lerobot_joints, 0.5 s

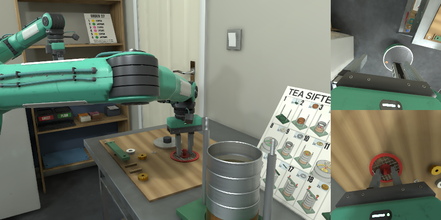R joints 96 40 -110 84 -84 74 147, 670 -266 30, 0 0 -100, -97 26 0, 30. L joints 113 69 -83 129 115 -106 64, 389 308 274, 0 0 -100, 0 -100 0, 110. Torso joints 548. Base. Camera 164 -1005 419, 49 83 -26, 86 -51 -2
{"right_j1.pos": 96.2, "right_j2.pos": 40.0, "right_j3.pos": -109.9, "right_j4.pos": 84.1, "right_j5.pos": -83.8, "right_j6.pos": 74.5, "right_j7.pos": 147.4, "right_grip.pos": 27, "left_j1.pos": 112.8, "left_j2.pos": 69.4, "left_j3.pos": -82.7, "left_j4.pos": 129.4, "left_j5.pos": 115.1, "left_j6.pos": -106.4, "left_j7.pos": 64.3, "left_grip.pos": 100, "t1.pos": 547.7, "forward.pos": 0.0, "left.pos": 0.0, "turn_left.pos": 0.0}

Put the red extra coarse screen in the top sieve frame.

{"right_j1.pos": 96.2, "right_j2.pos": 39.9, "right_j3.pos": -109.9, "right_j4.pos": 83.8, "right_j5.pos": -83.7, "right_j6.pos": 74.5, "right_j7.pos": 147.3, "right_grip.pos": 0, "left_j1.pos": 112.8, "left_j2.pos": 69.4, "left_j3.pos": -82.7, "left_j4.pos": 129.4, "left_j5.pos": 115.1, "left_j6.pos": -106.4, "left_j7.pos": 64.3, "left_grip.pos": 100, "t1.pos": 547.7, "forward.pos": 0.0, "left.pos": -0.1, "turn_left.pos": 0.0}
